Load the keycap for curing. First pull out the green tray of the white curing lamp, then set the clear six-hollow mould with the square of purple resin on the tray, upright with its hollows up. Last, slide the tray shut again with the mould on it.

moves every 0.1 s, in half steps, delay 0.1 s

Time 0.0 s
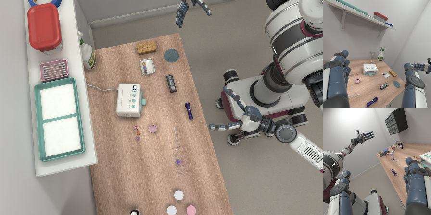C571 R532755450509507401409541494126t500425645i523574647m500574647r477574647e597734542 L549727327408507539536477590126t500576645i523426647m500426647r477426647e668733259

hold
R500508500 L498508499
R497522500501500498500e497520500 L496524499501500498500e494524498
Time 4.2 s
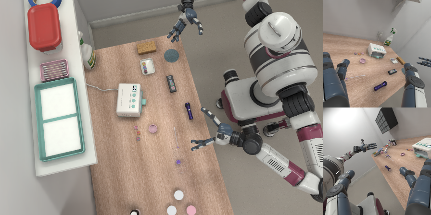C571 R527784441494504400415552507104t500438645i523603629m500559647r477603629e594769542 L536778324412526539529464589126t500576645i523397629m500426647r477397629e653763256

R459536428505534478500t500506500m500488500
R456536426510534479500t500507500m500487500
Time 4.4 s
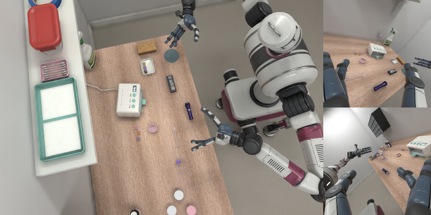C571 R522787434484505401421558516094t500441645i523603629m500552646r477603629e589766541 L536778324412526539529464589126t500576645i523397629m500426647r477397629e653763256

R451536422514532480500t500508500m500488500
R451540419520530483500t500508500m500488500
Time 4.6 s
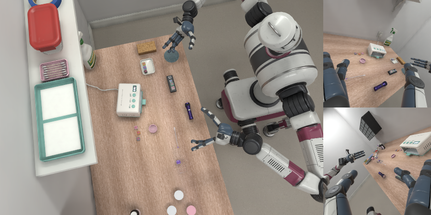C571 R517791426473511404427563527082t500445645i523603629m500544646r477603629e580762538 L536778324412526539529464589126t500576645i523397629m500426647r477397629e653763256

R454542419527528486500t500509500m500490500
R458540423530524489500t500509500m500495500e414524450
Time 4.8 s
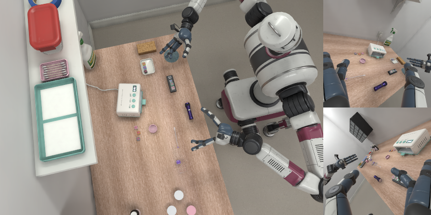C571 R511795417465520409435565539071t500449645i523603629m500538647r477603629e571761533 L536778324412526539529464589126t500576645i523397629m500426647r477397629e653763256

R458534425531522492500t500509500m500496500e410518439
R456528426532522496500t500509499
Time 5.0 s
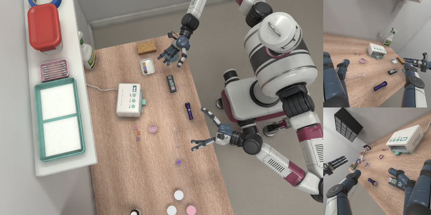C571 R507800409459531414441562551063t500454645i523603629m500534647r477603629e561763528 L536778324412526539529464589126t500576645i523397629m500426647r477397629e653764256

R456528428534522497500t500509499
R459528431535520498500t500502499m500494499
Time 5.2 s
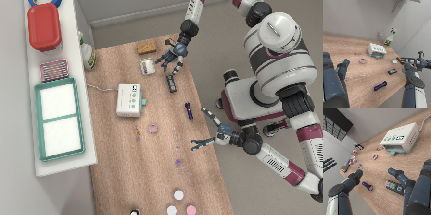C571 R502803402453542422446556562056t500459645i523603629m500533647r477603629e551762519 L536778324412526539529464589126t500576645i523397629m500426647r477397629e653764256

R461526435535518498500t500510499i500497502m500482496r500497502
R462526439537518500500t500505500i500499500m500501500r500499500
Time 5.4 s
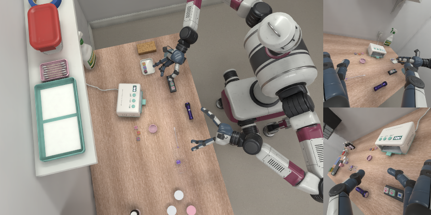C571 R496807393448553433452546575046t500462644i523602630m500526645r477602630e542760508 L536778324412526539529464589126t500576645i523397629m500426647r477397629e653764256

R464526443536520501500t500510499i500499501m500493498r500499501
R466526445534522500500t500501501i500502498m500509502r500502498
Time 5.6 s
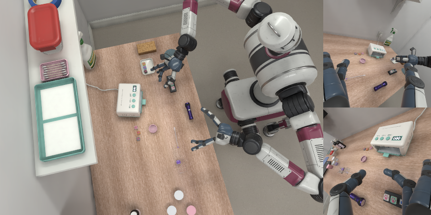C571 R493810389445560442456538581041t500466644i523601631m500525645r477601631e536756497 L536778324412526539529464589126t500576645i523397629m500426647r477397629e653764256

R466526447534522497500
R468526452532524496500
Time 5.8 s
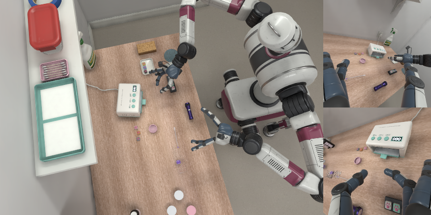C571 R490813384441566454462528588041t500468644i523602630m500527646r477602630e531754484 L536778324412526539529464589126t500576645i523397629m500426647r477397629e653764256

R471526457531526497500i500504497r500504497
R471528463529526496500i500504496r500504496
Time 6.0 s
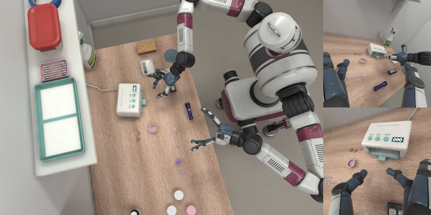C571 R486816379439572467471518594047t500467645i523599633m500531647r477599633e528752472 L536778324412526539529464589126t500576645i523397629m500426647r477397629e653764256

R472528468526528494500m500501500
R472528474525530492500i500504497r500504497
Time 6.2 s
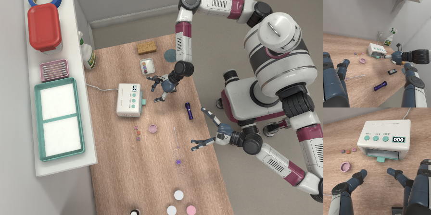C571 R483819376437576481480509598047t500467645i523600632m500531647r477600632e527752460 L536778324412526539529464589126t500576645i523397629m500426647r477397629e653764256

R477524483522528492500
R481522492516524493500i500503497r500503497
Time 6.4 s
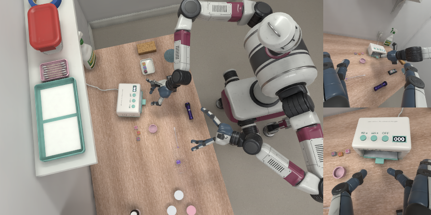C571 R480822374438579494491500600048t500467645i523601631m500532647r477601631e527753450 L536778324412526539529464589126t500576645i523397629m500426647r477397629e653764256

R487516497510518495500i500501499r500501499
R493510499505512497500
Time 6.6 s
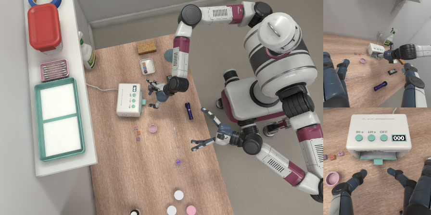C571 R478824373441580503499495600048t500467645i523603629m500532647r477603629e528754445 L536778324412526539529464589126t500576645i523397629m500426647r477397629e653764256

R497504500504506498500
hold
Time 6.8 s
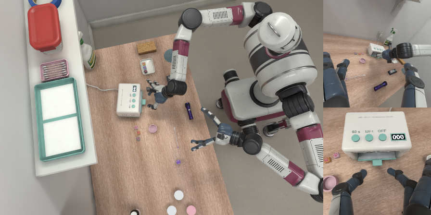C571 R478825373442581507503493600048t500467645i523603629m500532647r477603629e528754443 L536778324412526539529464589126t500576645i523397629m500426647r477397629e653764256

hold
R494506500t500501500m500499500 L496512486503500503500t500497500m500504500
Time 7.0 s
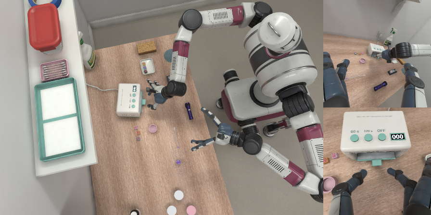C571 R478825373442581508503493600048t500467645i523603629m500532647r477603629e528754443 L536778324412526539529464589126t500576645i523397629m500426647r477397629e653764256

R492514501t500504499i500498501m500494499r500498501 L490528471505502507500t500488500m500512500
R486522501t500501500i500499500m500499500r500499500 L481548448505506512500m500512500e516514503
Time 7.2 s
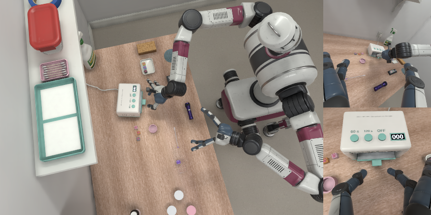C571 R477826373442581508503493600045t500467645i523602629m500530646r477602629e528755443 L535780321411523540531464588122t500571646i523397629m500432647r477397629e655766256

R482526503t500505499i500499501m500494499r500499501e498524499 L476560432501508517500t500490499m500511499e512506502
R485524503t500500501i500502499m500501500r500502499 L481556436494510516500t500492499m500511499e501498498
